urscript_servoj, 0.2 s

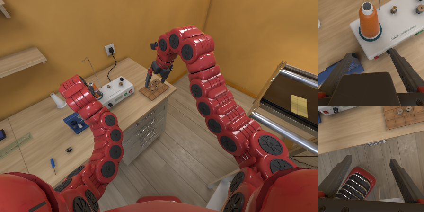R joints 41 29 -36 12 7 -40 -172, 651 12 307, 19 27 -94, 47 -87 -15, 80. L joints 38 14 -28 25 -48 -36 -22, 675 376 187, 51 18 -84, 34 -94 0, 80. Torso joints 788. Camera 160 -1 748, 62 -1 -79, -2 -100 0
servoj([0.7155, 0.5142, -0.6311, 0.2097, 0.1186, -0.6957, -2.9936]) # right
rq_move(0) # right
servoj([0.6607, 0.2425, -0.4875, 0.4415, -0.8374, -0.6257, -0.3808]) # left
rq_move(0) # left
set_torso([0.788])

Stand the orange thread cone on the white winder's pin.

halt
